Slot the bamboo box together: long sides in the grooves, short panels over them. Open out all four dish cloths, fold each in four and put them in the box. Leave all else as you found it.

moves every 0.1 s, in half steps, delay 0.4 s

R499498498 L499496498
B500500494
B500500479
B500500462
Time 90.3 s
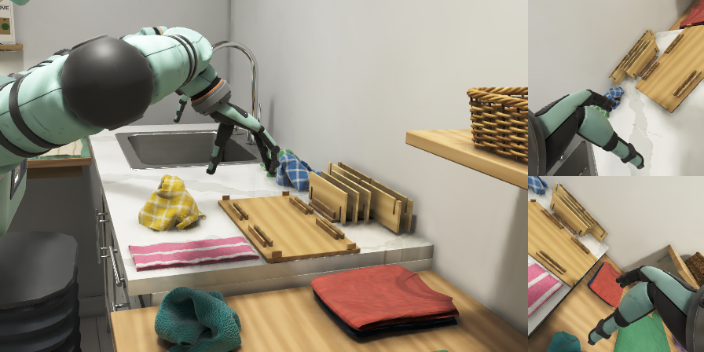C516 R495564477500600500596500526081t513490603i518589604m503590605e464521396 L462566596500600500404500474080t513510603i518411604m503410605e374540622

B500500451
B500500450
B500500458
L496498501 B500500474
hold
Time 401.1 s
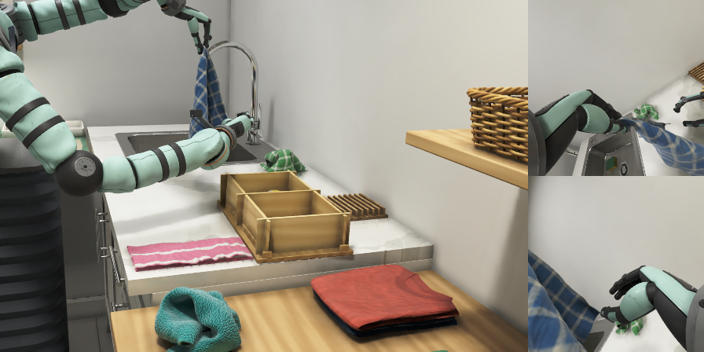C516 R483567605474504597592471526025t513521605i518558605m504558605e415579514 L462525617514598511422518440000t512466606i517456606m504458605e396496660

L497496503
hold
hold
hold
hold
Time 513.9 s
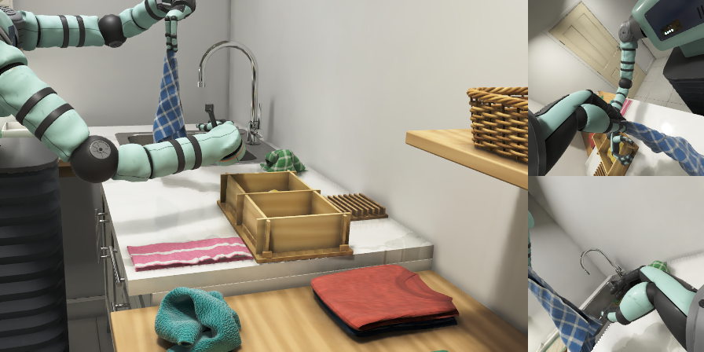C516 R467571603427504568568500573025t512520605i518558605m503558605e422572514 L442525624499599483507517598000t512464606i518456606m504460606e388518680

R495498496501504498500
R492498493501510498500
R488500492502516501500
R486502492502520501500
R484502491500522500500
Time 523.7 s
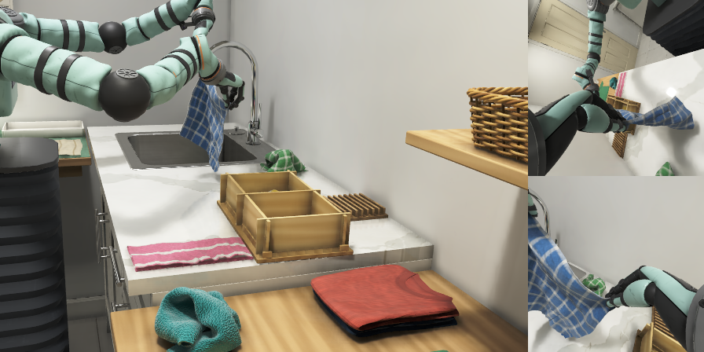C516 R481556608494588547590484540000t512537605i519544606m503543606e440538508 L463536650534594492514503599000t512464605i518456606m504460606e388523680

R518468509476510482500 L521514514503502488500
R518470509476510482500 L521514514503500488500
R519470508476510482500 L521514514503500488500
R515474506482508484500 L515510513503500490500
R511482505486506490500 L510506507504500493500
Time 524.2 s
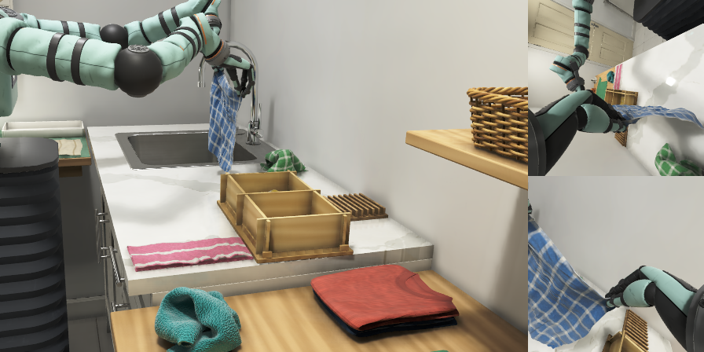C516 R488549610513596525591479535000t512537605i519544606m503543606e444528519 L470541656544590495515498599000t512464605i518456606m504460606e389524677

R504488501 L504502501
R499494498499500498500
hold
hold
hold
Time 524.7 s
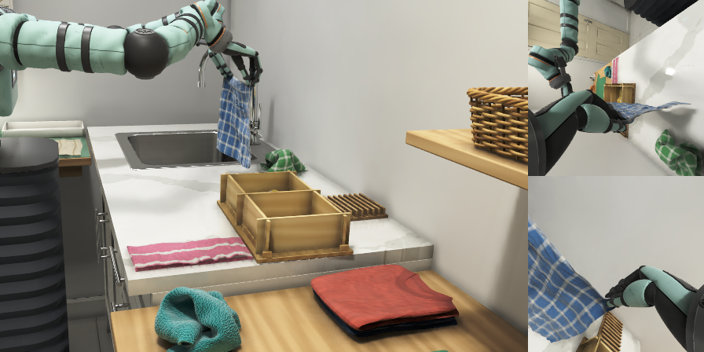C516 R493544611524597509591474533000t512537605i519544606m503543606e444522527 L475544659550586497515495599000t513464605i518456606m504460606e391525675

hold
hold
hold
hold
hold
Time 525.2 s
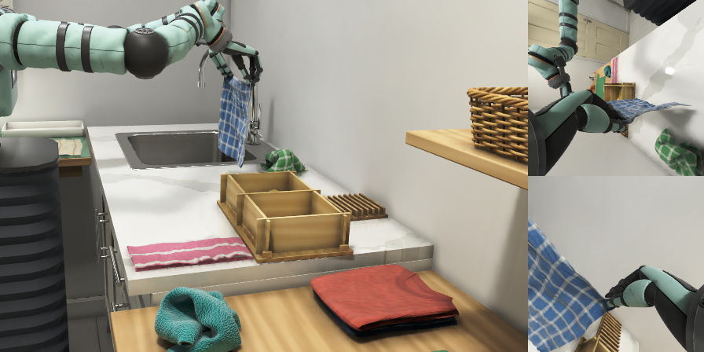C516 R493544611525596509590474534000t512537605i519544606m503543606e444522527 L475544659550586497515494599000t513464605i518456606m504460606e391525675

hold
hold
hold
hold
hold
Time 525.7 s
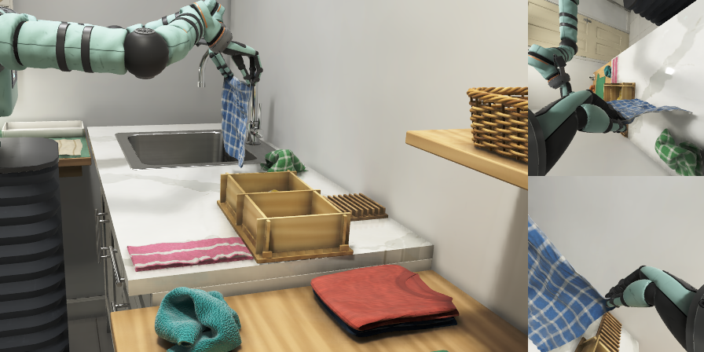C516 R493544611525596509590474534000t512537605i519544606m503543606e444522527 L475544659550586497515494599000t513464605i518456606m504460606e391525675

hold
hold
hold
hold
hold
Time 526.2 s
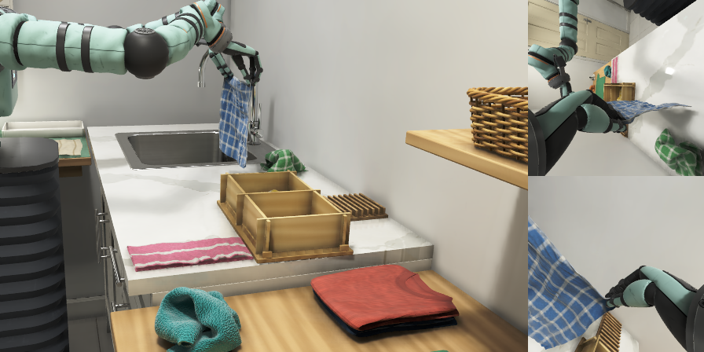C516 R493544611525596509590474534000t512537605i519544606m503543606e444522527 L475544659550586497515495599000t513464605i518456606m504460606e391525675

hold
hold
hold
hold
hold
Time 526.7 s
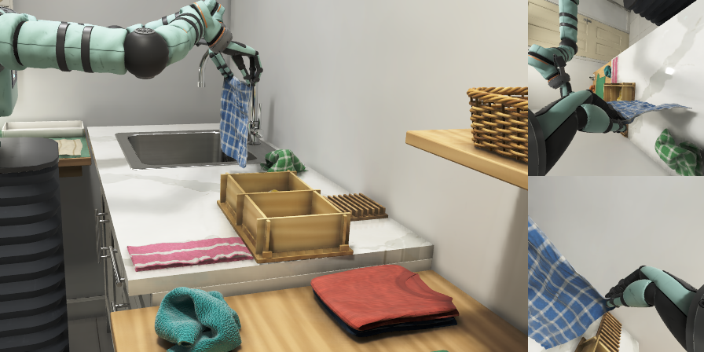C516 R493544611525596509590474534000t512537605i519544606m503543606e444522527 L475544659550586497515495599000t513464605i518456606m504460606e391525675

hold
hold
hold
hold
hold
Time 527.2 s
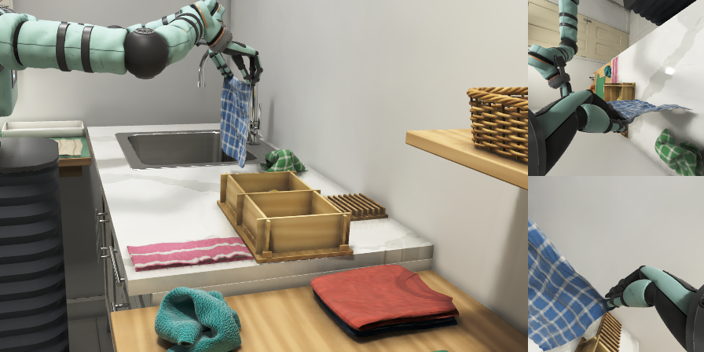C516 R493544611525596509590474534000t512537605i519544606m503543606e444522527 L475544659550586497515495599000t513464605i518456606m504460606e391525675

hold
hold
R498506499 L498506499
R500518500 L499518502
R503530503 L501530502
R503540505 L501540502
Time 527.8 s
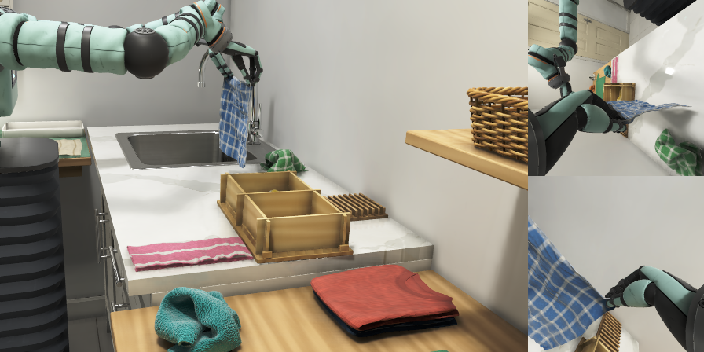C516 R493544611525596509590474534000t512537605i519544606m503543606e444522527 L475544659550586497515495599000t513464605i518456606m504460606e391525675

R501544504 L499542502
R496542501 L494542500
R483540495 L483540495
R472540490 L472540490
R467540486 L464540487
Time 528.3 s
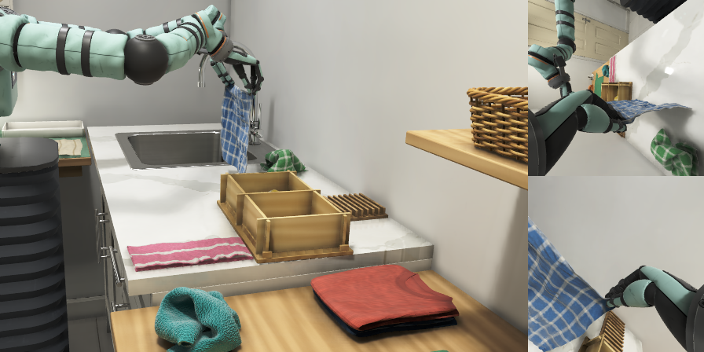C516 R494552612524597509590474534000t512537605i519544606m503543606e444528528 L476552659550586497515495599000t513464605i518456606m504460606e391530674

R465538485e496522484 L462540487
R465540485e496520484 L463540485
R465542485 L465540485
R465540485 L465540485
R465540485 L465540485
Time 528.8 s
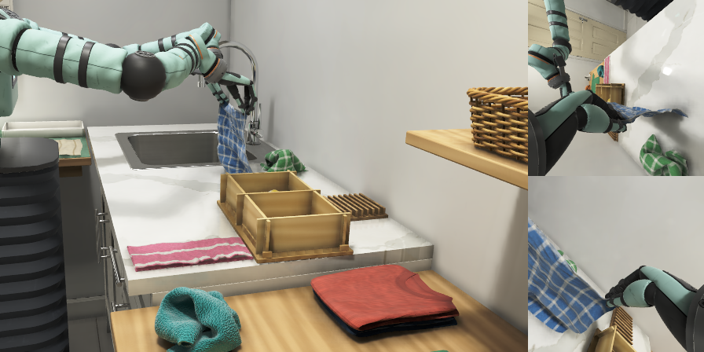C516 R488564611525596509590473534000t512537605i519544606m503543606e443535524 L470565658550586497515494599000t513464605i518456606m504460606e383542680

R461538484501500498500 L463538485
R459538484501500496500 L459536484
R457538483502500494500 L457536483
R456538481502500494500 L457538483
R456538481502500494500e486528483 L457538483
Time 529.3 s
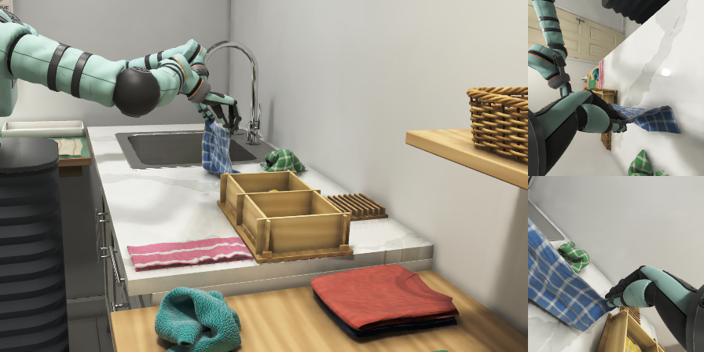C516 R479576607525596510590473534000t512537605i519544606m503543606e440543519 L461577654550586497515494599000t513464605i518456606m504460606e374554683

R455538483502500492500e486528485 L457538483
R457538483504500493500e483534487 L457536483
R455538483504500495500e481536486 L457536483
R455538483502500494500e481534488 L458538481
R458538481502502492500e478534489 L456538481
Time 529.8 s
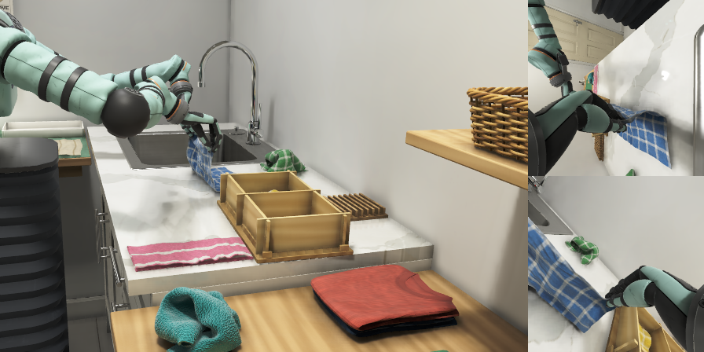C516 R467588603531595511589467533000t512537605i519544606m503543606e436552514 L449588650550586497515494599000t513464605i518456606m504460606e363563685

R456538481502500492500 L455538483
R457536483502500494500 L457536483
R459530484501500496500 L461530484
R463526485501500496500 L463524485
R467520486e485516494 L467518486
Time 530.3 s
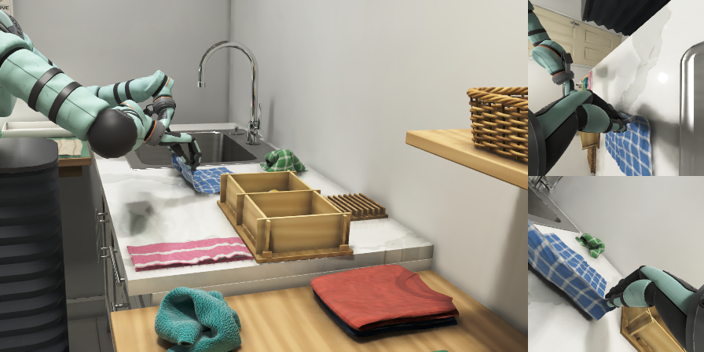C516 R455599598537592514586461532000t512537605i519544606m503542605e430562510 L437599645550586497515494599000t513464605i518456606m504460606e351571685

R469514487 L469514487
R470510487 L468512488
R470510487 L470510489
R476508491 L476506489
R481506492 L481504492
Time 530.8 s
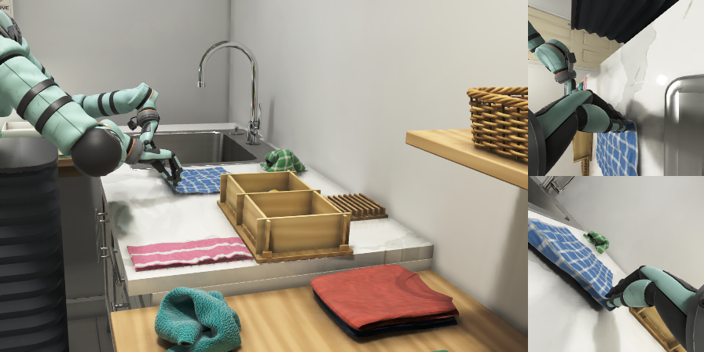C516 R445607595540590515585457531000t512537605i519544606m503542605e424568508 L427607641550586497515495599000t513464605i518456606m504460606e342576684

L491502495
R497498497
hold
hold
hold
